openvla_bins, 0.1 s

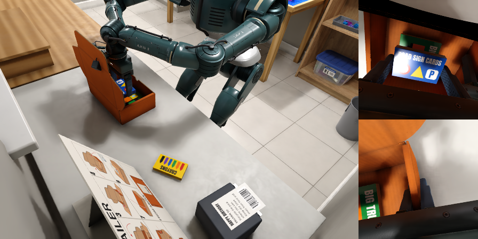R -312 -148 1001, -44 83 34, -66 -56 50, 9. L -211 -122 897, -5 69 72, -67 -56 49, 89. Base. Camera 653, 5 -69 -72

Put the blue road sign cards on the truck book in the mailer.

128 128 128 128 128 128 18 127 136 136 128 128 128 183 128 128 128
